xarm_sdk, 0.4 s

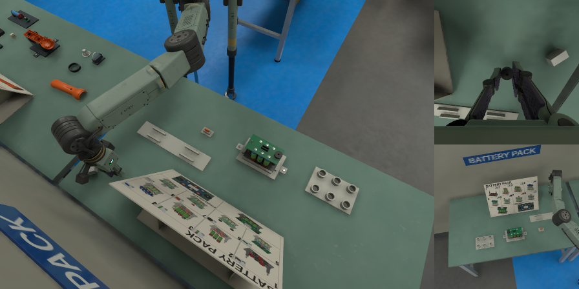R 863 -191 51, 1 -1 -100, -28 -96 0, 22. Base. Camera 1083 181 757, -44 -6 -90, -10 100 -3
arm.set_servo_cartesian([862.6, -190.9, 51.0, 179.7, -0.4, -16.5])
arm.set_gripper_position(155)
base.move(0.0, 0.0, 0.0)

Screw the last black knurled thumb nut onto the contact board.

arm.set_servo_cartesian([811.7, -117.9, 85.9, 180.0, -0.1, 4.5])
arm.set_gripper_position(0)
base.move(0.0, 0.2, 0.0)
